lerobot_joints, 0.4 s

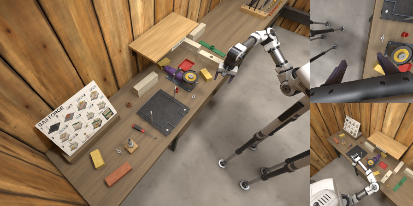R joints 4 114 -74 106 -62 97 -27, 492 357 311, -1 0 -100, 73 69 -1, 80. Torso joints 653. Base. Camera 1 1091 1252, 48 -23 -85, -45 -89 -1
{"j1.pos": 4.4, "j2.pos": 114.4, "j3.pos": -74.1, "j4.pos": 105.8, "j5.pos": -61.6, "j6.pos": 97.3, "j7.pos": -26.6, "grip.pos": 73, "t1.pos": 653.5, "forward.pos": 0.0, "left.pos": 0.0, "turn_left.pos": 0.0}

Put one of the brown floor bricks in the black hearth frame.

{"j1.pos": 4.4, "j2.pos": 114.4, "j3.pos": -74.2, "j4.pos": 105.7, "j5.pos": -61.6, "j6.pos": 97.4, "j7.pos": -26.7, "grip.pos": 73, "t1.pos": 653.5, "forward.pos": 1.5, "left.pos": 47.5, "turn_left.pos": 1.7}
